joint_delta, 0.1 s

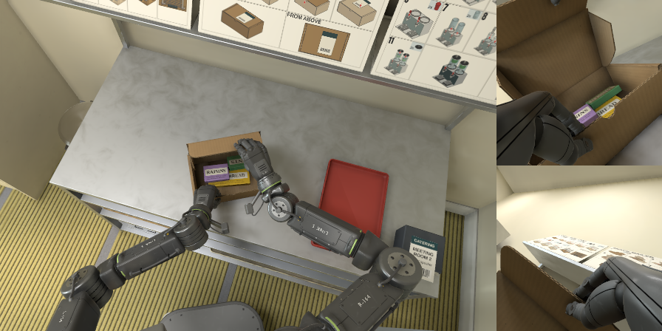R joints 51 65 -74 116 -59 -34 127, 576 -181 962, 82 36 -45, 41 18 89, 0, tips 14 34 104, 17 44 106, 4 43 105, -10 40 103, -23 40 92. L joints 39 10 -68 100 -2 -70 74, 499 -107 788, 22 -29 -93, -96 10 -26, 0, tips 14 -33 103, 17 -43 106, 3 -41 103, -10 -38 102, -23 -39 91. Torso joints 650. Base. Camera 158 -130 1829, 38 -7 -92, -14 -99 2

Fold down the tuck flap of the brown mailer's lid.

R496454512432440508542500t503529484i498479490m500492496r501494497l500500500 L499501500501499499501500t500475487i499519491m501506496r500504497l500500500 B500500500
